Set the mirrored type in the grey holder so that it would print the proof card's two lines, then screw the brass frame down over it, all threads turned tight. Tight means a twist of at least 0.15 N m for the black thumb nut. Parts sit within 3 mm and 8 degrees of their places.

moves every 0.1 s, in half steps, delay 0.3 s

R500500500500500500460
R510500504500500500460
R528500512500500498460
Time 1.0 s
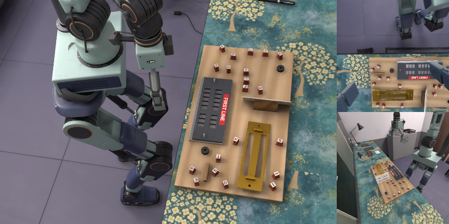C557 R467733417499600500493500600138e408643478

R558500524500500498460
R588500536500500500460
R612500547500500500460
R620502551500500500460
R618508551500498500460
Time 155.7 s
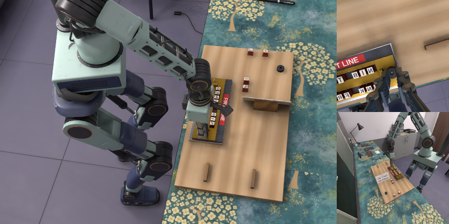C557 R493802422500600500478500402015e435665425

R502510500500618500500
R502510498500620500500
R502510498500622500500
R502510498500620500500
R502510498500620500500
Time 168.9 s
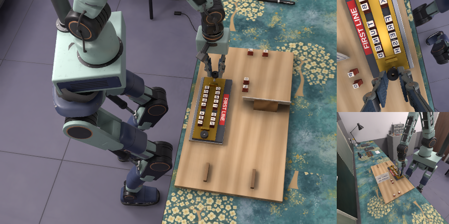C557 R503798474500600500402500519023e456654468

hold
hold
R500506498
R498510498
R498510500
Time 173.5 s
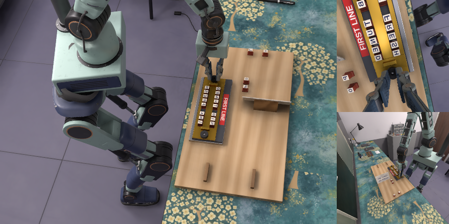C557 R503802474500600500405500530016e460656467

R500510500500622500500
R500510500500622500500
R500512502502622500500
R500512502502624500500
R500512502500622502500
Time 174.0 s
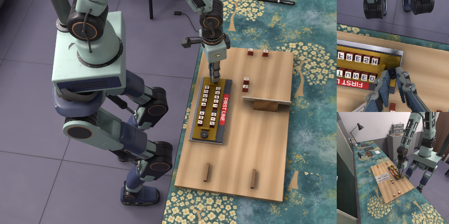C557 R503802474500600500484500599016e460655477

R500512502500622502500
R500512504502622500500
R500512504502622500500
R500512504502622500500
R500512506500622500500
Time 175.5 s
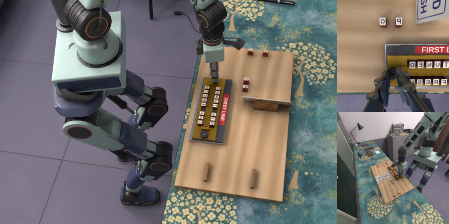C557 R503802474500600500495500400016e463662508

hold
hold
R502500500500450498500
R500500500500400498500
R500500498500382500500
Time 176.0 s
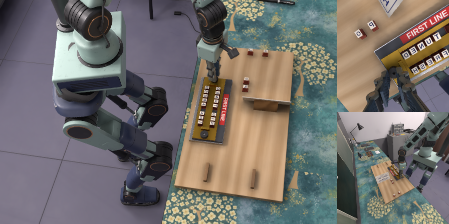C557 R503802474500600500453500412016e463665515

R500500498498382500500
R502498500498382498500
R500498500500378500500
R500500500500380500500
R502500500500380500500
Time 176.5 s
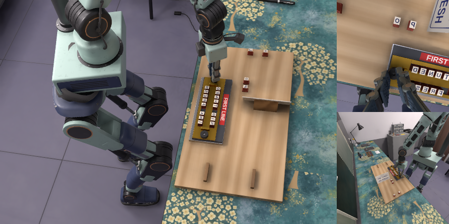C557 R503802474500600500541500409016e462661506

R500500500500384500500
R500500498500380498500
R500500498500380498500
R498500500500382500500
R500500500498384500500
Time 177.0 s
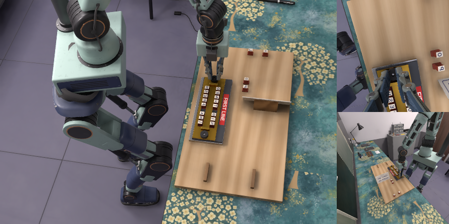C557 R503802474500600500600500497016e461657494

R500500500498382500500
R500500500500380500500
R500500498500380500500
R500500498500382500500
R500500500500380500500
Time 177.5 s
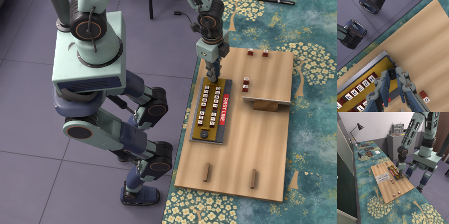C557 R503802475500600500547500588016e460655485

R500500500500380500500
R500500500498382500500
R500500500498382500500
R500500500500380500500
R500500498500382500500
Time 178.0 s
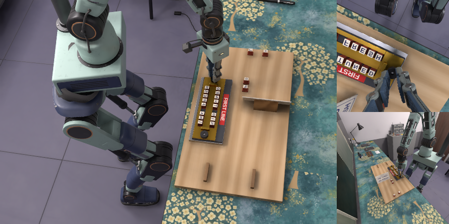C557 R503802474500600500442500581016e460655475

R498502498500382500500
R498502500500382500500
R500500500500380500500
R500500500500382500500
R500500500500384500500
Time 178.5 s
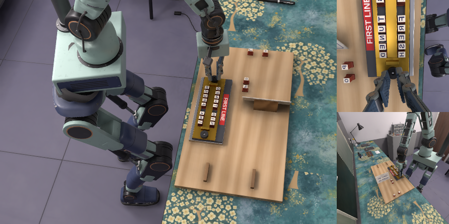C557 R503802474500600500401500483016e459656466

R500500498500384500500
R500500498500380500500
R500502500500380500500
R500502500500396500500
R500506500500478500500e502510482
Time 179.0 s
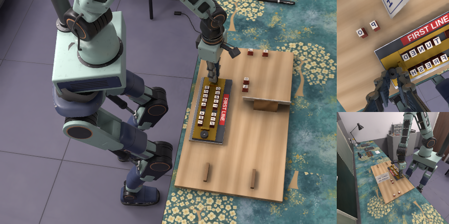C557 R503802474500600500471500404016e458658455

R500512500500566500500
R500510502500608500500
R500510502500620500500
R500510502500622500500
R502510500500624500500
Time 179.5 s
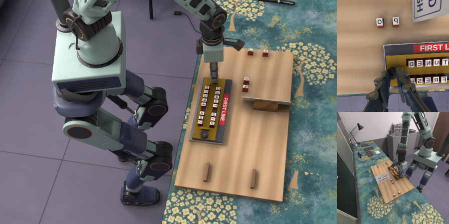C557 R503802474500600500492500400016e458661449

R502510500500622500500
R502510500500624500500
R502510500500622500500
R502510500500622500500
R502510500500624500500
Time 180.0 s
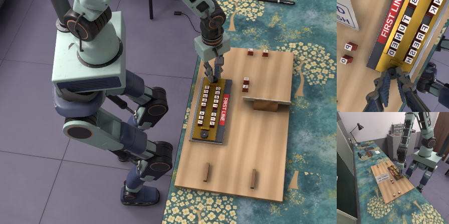C557 R502802474500600500407500463016e459657460

R502510500500622500500
R502510500500622500500
R502510500500624500500
R502512500500622500500
R500512500500622500500
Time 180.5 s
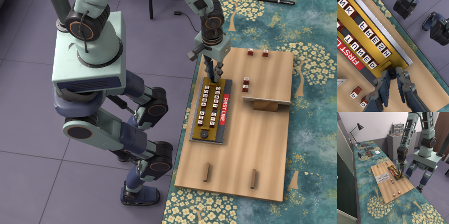C557 R503802474500600500426500567016e460656470

R500512500502622500500
R500512500502620500500
R500512502500622500500
R500512502500622502500
R498512502502624500500
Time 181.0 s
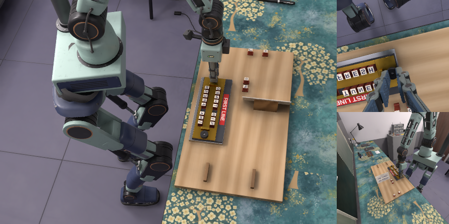C557 R503802474500600500528500596016e461655480

R498512502502620500500
R498512504502624500500
R500512504502624500500
R500512506500622500500
R500512506500620502500
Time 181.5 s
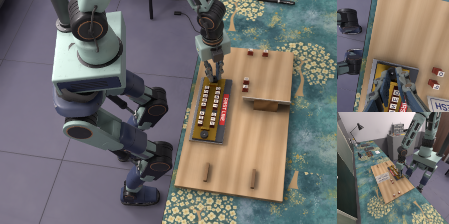C557 R503802474500600500598500519015e462656489

R500512506502622500500
R500512506502622500500
R500512506502624500500
R500512506502622502500
R500506506502620502500e508530562
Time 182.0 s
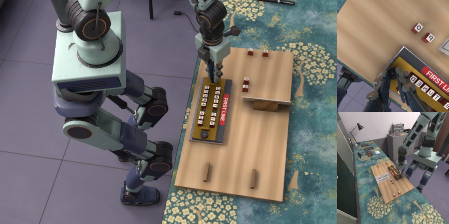C557 R503802474500600500560500420016e462659500

R502500508502616500500
R502500506500578500500
R502500502500532500500
hold
hold
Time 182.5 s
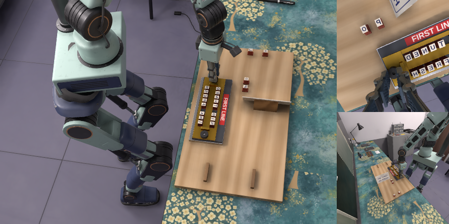C557 R503802475500600500460500409016e463665514

R500500500500452498500
R500500498500402498500
R500500498500382500500
R502500500500380500500
R502500500500380500500
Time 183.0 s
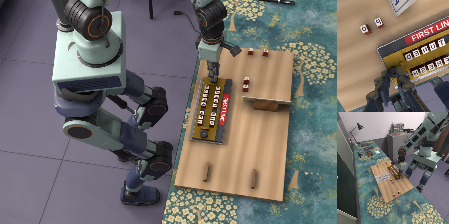C557 R503802475500600500476500403016e463665514

R500498500500380498500
R500498500500382498500
R498500500500382498500
R500500498498382500500
R500500500498382500500
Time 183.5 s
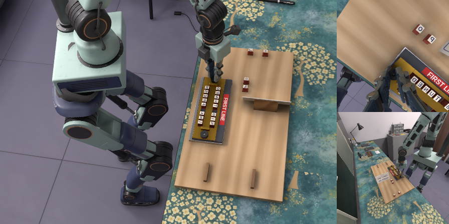C557 R503802474500600500577500436016e462659502

R502500500500382500500
R500500498500384500500
R500500498500382500500
R498500500500382500500
R500500500500380500500
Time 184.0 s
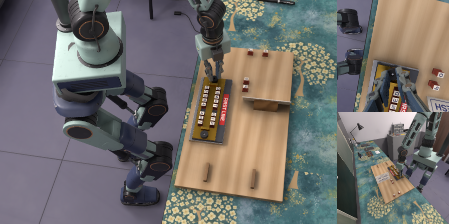C557 R503802474500600500591500540016e461656491

R500500500500380500500
R500500500500380500500
R500500500500380500500
R500500500500384498500
R500500498500384498500
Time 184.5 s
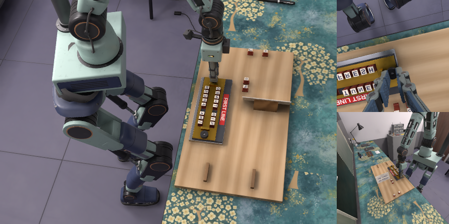C557 R503802474500600500504500600016e460655481

R500500498498384500500
R500500500498380500500
R500500500500378500500
R498502498500380500500
R500502500500384500500
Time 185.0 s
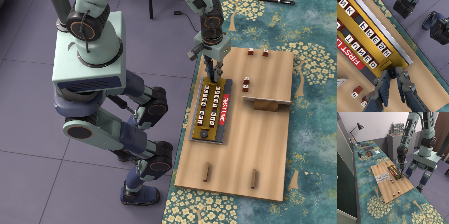C557 R503802474500600500413500549016e459655472

R500500500498384500500
R500500498498384500500
R498500500500382500500
R500500500500380500500
R500500500500380500500
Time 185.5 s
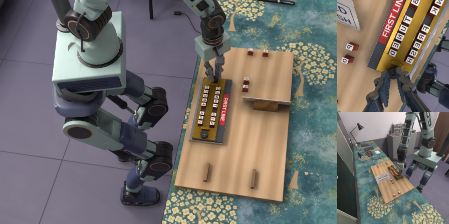C557 R503802474500600500418500443016e459657462

R500502500500380500500
R500502498500398500500e498518452
R500506498500480500500e504512476
R500512500500566500500
R500510502500608500500
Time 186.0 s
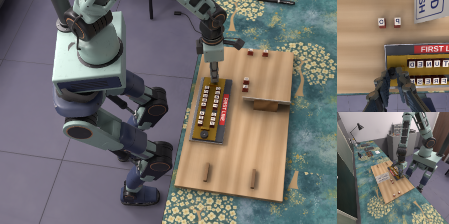C557 R503802474500600500514500401016e458660451

R500510502502620500500
R502510502502624500500
R502510502500622500500
R502510502500620500500
R502510502500622500500
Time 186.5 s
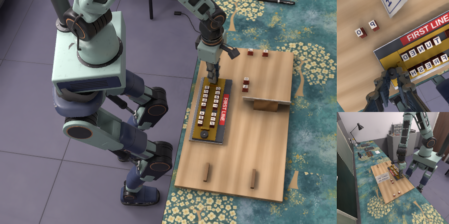C557 R502802474500600500449501414016e459659453

R504510500500624500500
R504510500502624500500
R504510500502622500500
R502510500500622500500
R502512500500622500500
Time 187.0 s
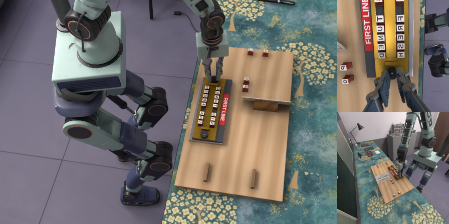C557 R502802474500600500400500506016e460656465

R502512500500622500500
R502512500500622500500
R500512500500624500500
R500512500502622500500
R500512500502622500500
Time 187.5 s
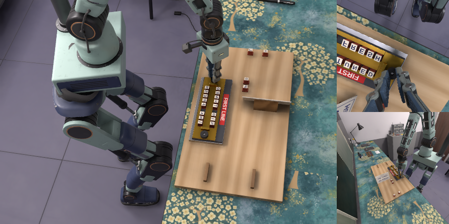C557 R503802475500600500462500592016e461655474

R500512500502622502500
R500512502500622502500
R498512502500620500500
R498512502500622500500
R498512504502622500500
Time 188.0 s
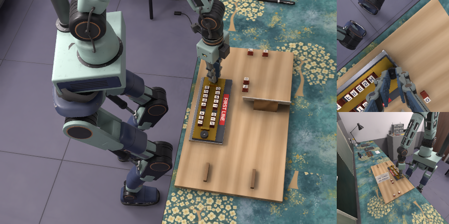C557 R503802474500600500566500575015e461656483

R498512504502624500500
R498512506502622500500
R498512506500624500500
R500512506500624500500
R500512506502622502500
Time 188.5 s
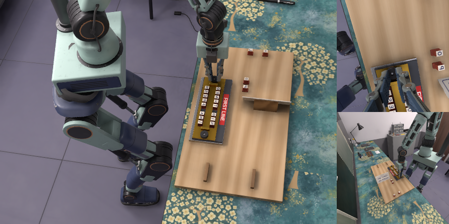C557 R503802474500600500597500475015e462657493

R500512506502622500500
R500512508502624500500
R500506508502622500500e508530562
R502500506502616502500e504532564
R502500506502576502500
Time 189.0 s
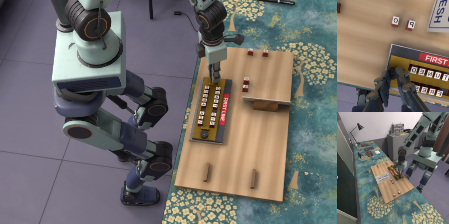C557 R503802474500600500520499402016e463661505

R502500502502530500500
hold
R500500500500502498500
hold
hold
